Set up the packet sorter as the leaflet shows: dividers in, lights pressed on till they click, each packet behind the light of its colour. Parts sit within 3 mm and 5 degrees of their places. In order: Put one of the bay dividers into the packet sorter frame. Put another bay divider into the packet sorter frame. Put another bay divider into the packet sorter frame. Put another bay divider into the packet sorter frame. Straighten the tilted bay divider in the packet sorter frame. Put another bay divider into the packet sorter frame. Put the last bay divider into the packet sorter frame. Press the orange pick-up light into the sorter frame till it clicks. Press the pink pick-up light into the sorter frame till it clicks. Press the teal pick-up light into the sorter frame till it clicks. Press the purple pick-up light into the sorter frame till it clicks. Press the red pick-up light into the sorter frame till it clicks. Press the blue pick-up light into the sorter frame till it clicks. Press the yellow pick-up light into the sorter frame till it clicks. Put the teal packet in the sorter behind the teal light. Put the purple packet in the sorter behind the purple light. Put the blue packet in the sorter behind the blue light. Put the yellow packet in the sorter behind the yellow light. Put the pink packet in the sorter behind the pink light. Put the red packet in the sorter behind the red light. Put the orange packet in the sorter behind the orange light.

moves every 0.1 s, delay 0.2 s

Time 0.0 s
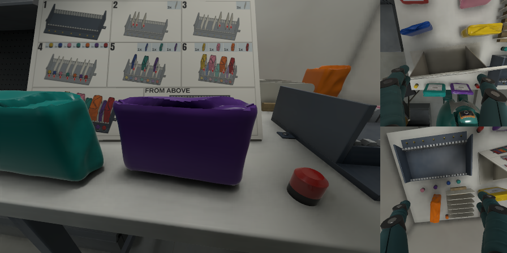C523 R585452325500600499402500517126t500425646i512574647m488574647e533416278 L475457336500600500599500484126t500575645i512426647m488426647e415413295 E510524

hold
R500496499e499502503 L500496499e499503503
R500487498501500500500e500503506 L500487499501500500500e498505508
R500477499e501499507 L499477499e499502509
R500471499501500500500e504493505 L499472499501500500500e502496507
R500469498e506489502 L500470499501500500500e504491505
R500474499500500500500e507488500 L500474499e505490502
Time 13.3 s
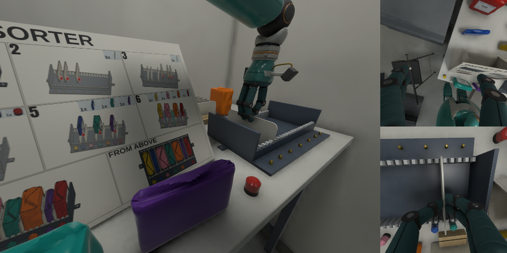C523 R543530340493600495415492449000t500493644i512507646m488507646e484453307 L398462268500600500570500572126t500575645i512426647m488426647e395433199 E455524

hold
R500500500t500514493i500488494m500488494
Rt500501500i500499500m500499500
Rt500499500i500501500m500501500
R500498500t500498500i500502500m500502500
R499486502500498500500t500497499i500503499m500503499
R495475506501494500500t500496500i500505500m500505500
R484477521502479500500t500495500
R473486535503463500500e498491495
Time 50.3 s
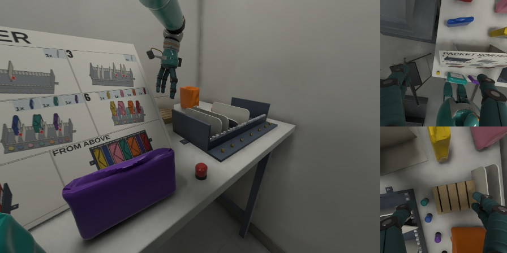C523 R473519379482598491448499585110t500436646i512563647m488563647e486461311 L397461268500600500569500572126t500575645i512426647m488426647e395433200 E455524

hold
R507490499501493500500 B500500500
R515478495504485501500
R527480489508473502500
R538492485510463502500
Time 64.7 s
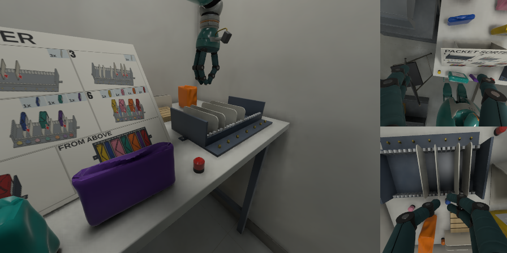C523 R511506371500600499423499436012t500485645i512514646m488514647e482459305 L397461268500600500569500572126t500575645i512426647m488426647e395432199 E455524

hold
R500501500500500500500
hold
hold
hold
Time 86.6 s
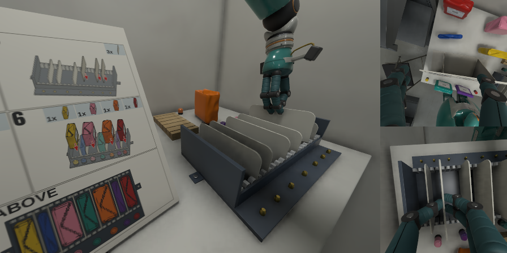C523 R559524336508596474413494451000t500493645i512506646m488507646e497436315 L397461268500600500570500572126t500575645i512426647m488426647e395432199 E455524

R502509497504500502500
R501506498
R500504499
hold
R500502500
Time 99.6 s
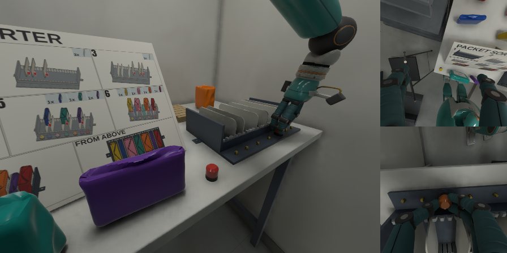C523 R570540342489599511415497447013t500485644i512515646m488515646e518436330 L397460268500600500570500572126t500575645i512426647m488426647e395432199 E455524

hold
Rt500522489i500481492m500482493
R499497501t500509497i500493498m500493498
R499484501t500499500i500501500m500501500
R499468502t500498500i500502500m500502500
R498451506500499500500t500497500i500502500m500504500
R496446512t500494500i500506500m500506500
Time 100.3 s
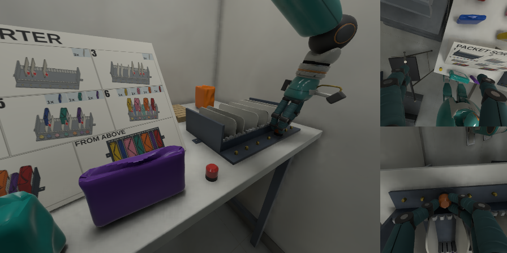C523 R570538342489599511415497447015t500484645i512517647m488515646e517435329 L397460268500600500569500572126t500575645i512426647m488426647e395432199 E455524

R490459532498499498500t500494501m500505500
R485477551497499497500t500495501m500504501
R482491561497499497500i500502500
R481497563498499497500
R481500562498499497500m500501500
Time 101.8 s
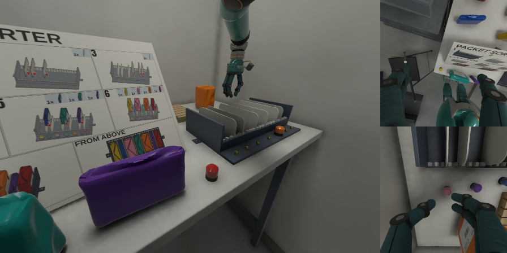C523 R549527407501600499418500443030t500476645i512523646m488523647e525458337 L397460268500600500570500572126t500575645i512426647m488426647e395432199 E455524

R500501500
hold
hold
R500502499
R498512497
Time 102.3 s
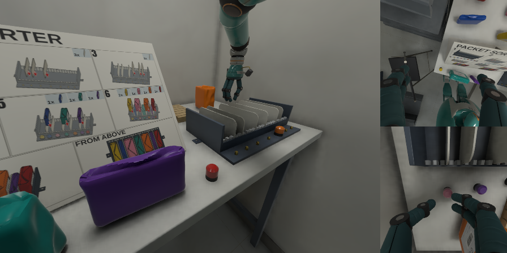C523 R549531407500600500418500443030t500476645i512523646m488523647e525460338 L397460268500600500570500572126t500575645i512426647m488426647e395432199 E455524

R495523495499499499500
R496526497
R498521499500500500500
R500512500
hold
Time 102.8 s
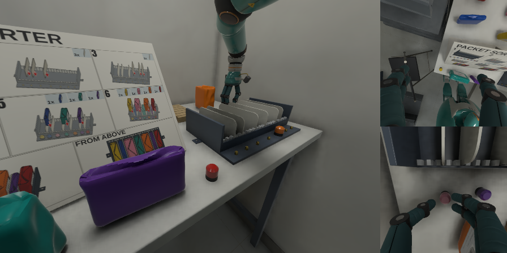C523 R547539405501600499418500442030t500476645i512523646m488523647e523464337 L397460268500600500569500572126t500575645i512426647m488426647e395432199 E455524

R500500500
hold
Rt500504500i500496500m500496500
Rt500511500i500489500m500489500
R500501500t500507498i500495499m500494499
Rt500502500i500498500m500498500
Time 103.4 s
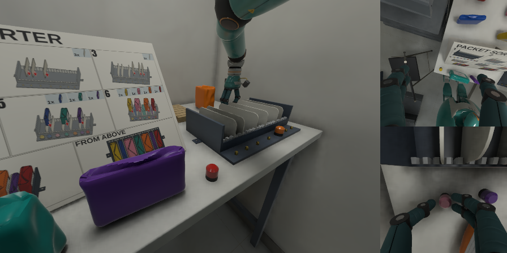C523 R547542405500600500418500443029t500477645i512522646m488522647e523466337 L397460268500600500570500572126t500575645i512426647m488426647e395432199 E455524

Rt500506498i500495498m500494498
Rt500518493i500486495m500486495
R500498500t500528486i500478491m500478491
R500485500t500528484i500478490m500477489
R500469499t500527485i500478490
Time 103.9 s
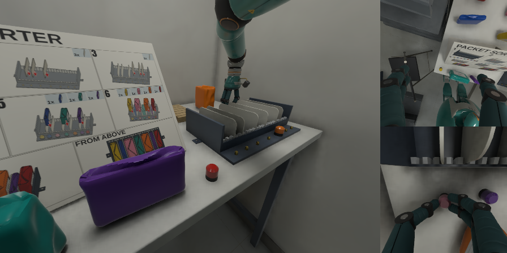C523 R547542405500600500418500443015t500484645i512515646m488516646e523466337 L397460268500600500570500572126t500575645i512426647m488426647e395432199 E455524

R500454497m500477490
R500448492
R499456476
R498469460499500501500
R498481449499501501500
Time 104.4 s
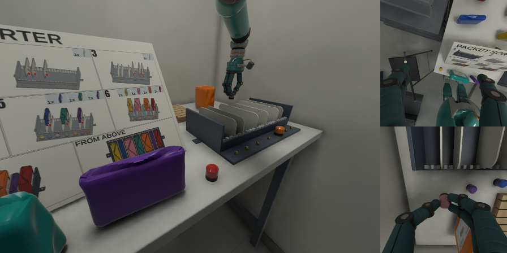C523 R547521403500600500418500443013t500485644i512515646m488516646e520455336 L397460268500600500570500572126t500575645i512426647m488426647e395432199 E455524

R498491443
R499496439498501500500
R499496439
R498496439498501501500e477479471
R498496438498501501500e481479471
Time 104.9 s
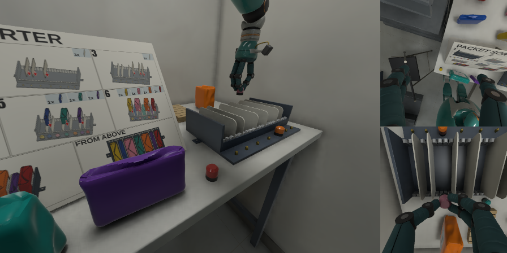C523 R547513374499600500417499444013t500485644i512515646m488516646e502439321 L397460268500600500569500572126t500575645i512426647m488426647e395432200 E455524

R499497438498501500500
R499498439498501500500
R499505441498501501500
R498515444498501501500
R499532461
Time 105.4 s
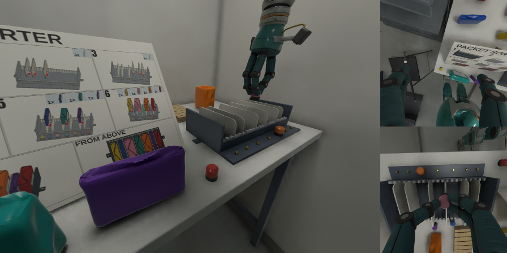C523 R547512341497600498416497446013t500485644i512515646m488516646e490429305 L397460268500600500570500572126t500575645i512426647m488426647e395432200 E455524

R499548481
R500548494e500528518
R501538499e501522515
R500521500500501500500
R500509499
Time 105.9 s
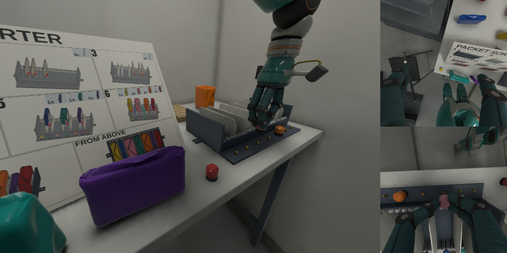C523 R546531327496600497416495447013t500485644i512515646m488516646e487437305 L397460268500600500569500572126t500575645i512426647m488426647e395432199 E455524

hold
hold
hold
R500500500
R501502500502500500500
R501504499
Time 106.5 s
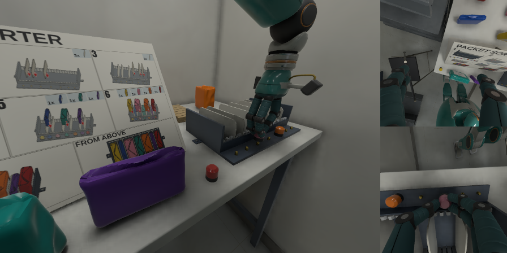C523 R546535327496600497415495447013t500485644i512515646m488516646e487441307 L397461268500600500570500572126t500575645i512426647m488426647e395432199 E455524

R501506499
R500506500
R500506501
R500506500
R500506500
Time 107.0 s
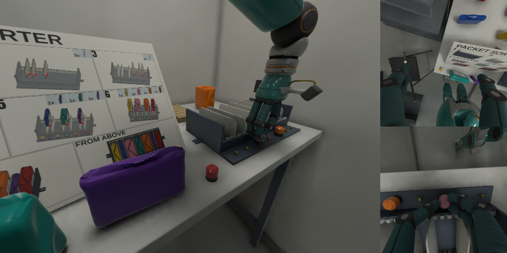C523 R547538327496600499415496447013t500485644i512515646m488516646e487443308 L397461268500600500570500572126t500575645i512426647m488426647e395432199 E455524

R500505500
R500506500t500526487i500477490m500476489
R500508500
R500509500
R500500501t500526486m500477490
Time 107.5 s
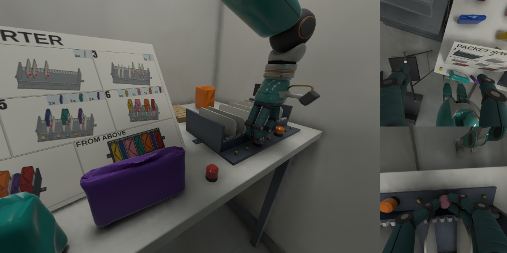C523 R547540327496600499415496447013t500486644i512515646m488516646e487445309 L397461268500600500569500572126t500575645i512426647m488426647e395432200 E455524

hold
hold
hold
hold
hold
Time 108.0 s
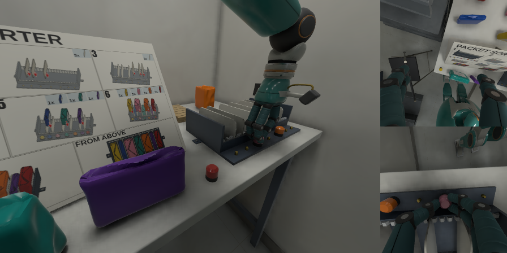C523 R547540327496600498415496447013t500485644i512515646m488516646e487445309 L397461268500600500570500572126t500575645i512426647m488426647e395432200 E455524

Rt500515493i500487495m500487495
R500498500t500501500i500499500m500499500
R500486500t500499500i500501500m500501500
R500471500t500498500i500502500m500502500
R498455502t500496500i500504500m500504500
R493449506t500494500i500506500m500506500
R480458519500499500500t500494501
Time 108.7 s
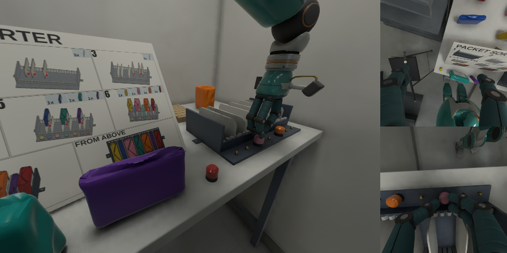C523 R547534327496600499415496447016t500484644i512516646m488517646e487440306 L397460268500600500570500572126t500575645i512426647m488426647e395432199 E455524

R467474532500498499500i500503500e489491475
R458488539e488503482
R456497541501499499500e490511490
R456501542501499499500t500499500e492515497
R455500542501498500500e496513502
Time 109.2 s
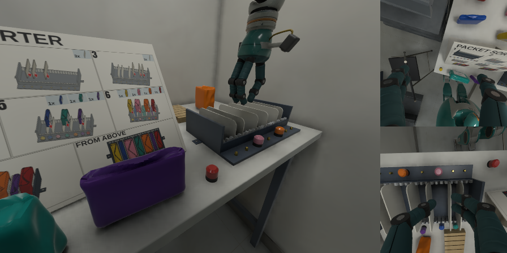C523 R534515339497600499416497446028t500477645i512522646m488522647e482431294 L397461268500600500570500572126t500575645i512426647m488426647e395432199 E455524

R456502541501498500500e498515507
R457504541501499499500e500515511
R463517536
R471530528501499500500
R484534516
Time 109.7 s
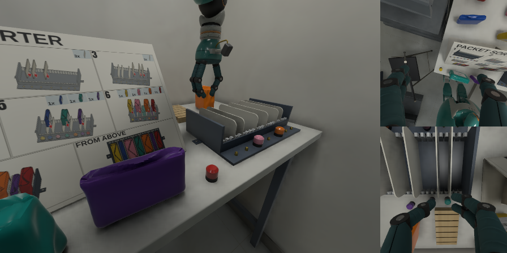C523 R510516361500600500418500443029t500476645i512522646m488523647e480440295 L397461268500600500570500572126t500575645i512426647m488426647e395432199 E455524

R495531505
R500519500
hold
R501501500
hold
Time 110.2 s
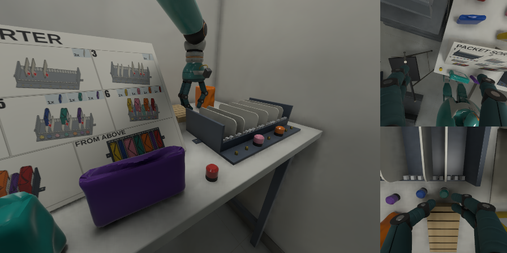C523 R501531368500600500418500443029t500476645i512522646m488523647e480450301 L397460268500600500570500572126t500575645i512426647m488426647e395432199 E455524

hold
hold
R500513500
R501525500e499519503
R501527501e498526502
R500520501e499521501
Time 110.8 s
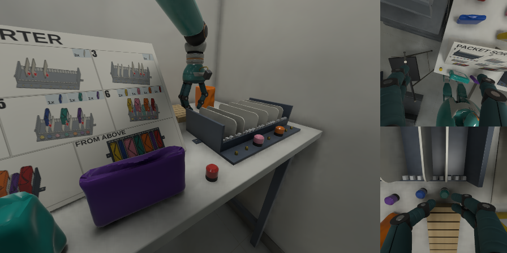C523 R502533368500600500418500443029t500476645i512522646m488523647e480451301 L397460268500600500570500572126t500575645i512426647m488426647e395432199 E455524

R500512500e500510501
R500504500500500500500
hold
hold
R500500500t500504500i500497500m500496500
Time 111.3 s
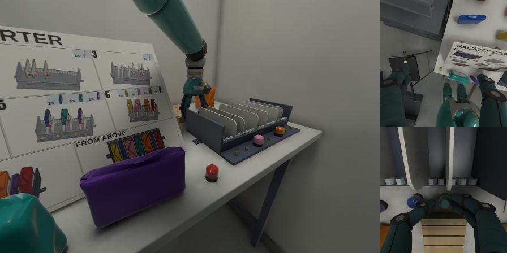C523 R502542368500600500418500443029t500476645i512522646m488523647e479460302 L397461268500600500570500572126t500575645i512426647m488426647e395432199 E455524

R500501500t500511500i500490500m500489500
Rt500507498i500495499m500495499
Rt500502500i500498500m500498500
Rt500507497i500495498m500494498
R500498500t500518493i500486495m500485495
R500485499t500528486i500478491m500478490
